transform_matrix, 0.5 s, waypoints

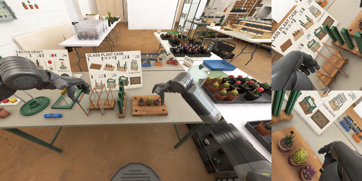R 500 -147 96, -1 0 -100, 93 37 -1, 67, tips 15 -8 124, 15 104 124, 6 44 74, -10 40 67, -21 39 60. L 419 263 202, 0 0 -100, -94 33 0, 48, tips 15 -15 124, 21 -78 126, 4 -78 126, -12 -78 122, -28 -81 109. Base. Head -1 40. Camera 109 0 537, 72 -1 -69, -1 -100 0
right matrix: -0.368 0.930 -0.006 0.500 0.930 0.368 -0.002 -0.147 0.001 -0.006 -1.000 0.096; gripper: 0.067; thumb: 0.015 -0.008 0.124; index: 0.015 0.104 0.124; middle: 0.006 0.044 0.074; ring: -0.010 0.040 0.067; little: -0.021 0.039 0.060
left matrix: -0.333 -0.943 0.000 0.419 -0.943 0.333 0.002 0.263 -0.002 0.001 -1.000 0.202; gripper: 0.048; thumb: 0.015 -0.015 0.124; index: 0.021 -0.078 0.126; middle: 0.004 -0.078 0.126; ring: -0.012 -0.078 0.122; little: -0.028 -0.081 0.109
base: 0.000 0.000 0.000
head: -0.012 0.700

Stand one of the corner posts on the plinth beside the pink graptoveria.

right matrix: -0.624 0.782 -0.005 0.492 0.782 0.624 0.003 -0.118 0.005 -0.002 -1.000 0.160; gripper: 0.031; thumb: 0.015 0.018 0.125; index: 0.015 0.080 0.126
left matrix: -0.333 -0.943 -0.001 0.419 -0.943 0.333 0.002 0.263 -0.001 0.002 -1.000 0.202; index: 0.021 -0.077 0.126
head: -0.013 0.700
